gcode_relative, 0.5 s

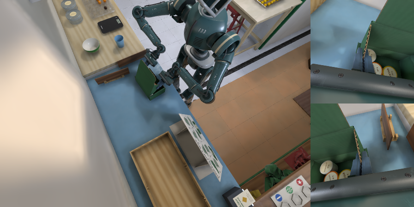R 470 -119 141, 85 -1 -52, -1 -100 0, 2. L 465 87 140, 83 1 -56, 2 -100 0, 2. Base. Camera 770 525 1129, -20 -31 -93, -83 55 0

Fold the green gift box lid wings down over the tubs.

T1 G91 G1 X-19.1 Y0.0 Z-32.0 A0.1 B-19.3 C0.1 S0.0
T2 G91 G1 X-18.3 Y-0.1 Z-31.2 A0.1 B-18.8 C-0.5 S0.0
